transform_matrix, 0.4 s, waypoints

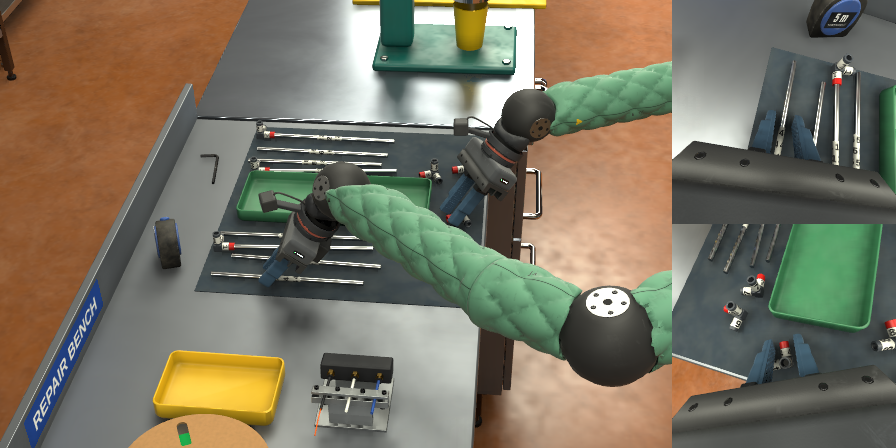R 797 532 901, 21 59 -78, 94 -34 0, 27. L 865 860 898, 43 42 -80, 70 -71 0, 24. Camera -307 1536 1990, 66 -46 -60, -60 -80 -5
right matrix: 0.268 0.940 0.210 0.797 0.732 -0.341 0.590 0.532 0.626 -0.004 -0.780 0.901; gripper: 0.027
left matrix: 0.566 0.704 0.428 0.865 0.566 -0.710 0.419 0.860 0.599 0.005 -0.801 0.898; gripper: 0.024

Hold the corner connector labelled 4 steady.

right matrix: 0.268 0.940 0.210 0.796 0.732 -0.341 0.590 0.533 0.626 -0.004 -0.780 0.901; gripper: 0.000
left matrix: 0.567 0.705 0.426 0.866 0.568 -0.709 0.418 0.860 0.597 0.005 -0.802 0.897
